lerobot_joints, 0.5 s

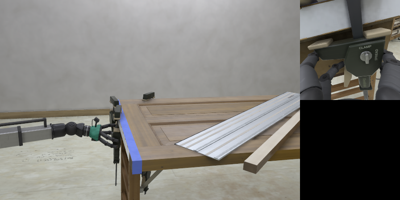R joints -60 90 124 115 24 -13, 583 753 665, 77 61 -17, 59 -79 -18, 126, tips 19 -79 143, 18 79 144, -18 82 142, -18 -21 147. Torso joints 378. Camera 1513 -360 1254, -53 81 -26, 84 55 2
{"j1.pos": -60.3, "j2.pos": 89.6, "j3.pos": 123.5, "j4.pos": 115.1, "j5.pos": 23.9, "j6.pos": -12.9, "grip.pos": 100, "thumb_x.pos": 19.0, "thumb_y.pos": -79.2, "thumb_z.pos": 143.2, "index_x.pos": 18.4, "index_y.pos": 79.3, "index_z.pos": 143.5, "middle_x.pos": -18.4, "middle_y.pos": 82.4, "middle_z.pos": 141.5, "ring_x.pos": -18.4, "ring_y.pos": -20.9, "ring_z.pos": 147.1, "t1.pos": 377.7}

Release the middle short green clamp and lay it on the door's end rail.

{"j1.pos": -60.5, "j2.pos": 92.4, "j3.pos": 126.1, "j4.pos": 107.7, "j5.pos": 24.1, "j6.pos": -15.7, "grip.pos": 99, "thumb_x.pos": 18.9, "thumb_y.pos": -68.5, "thumb_z.pos": 147.5, "index_x.pos": 18.4, "index_y.pos": 71.4, "index_z.pos": 147.3, "middle_x.pos": -18.4, "middle_y.pos": 78.8, "middle_z.pos": 143.1, "ring_x.pos": -18.4, "ring_y.pos": -18.5, "ring_z.pos": 145.9, "t1.pos": 378.0}
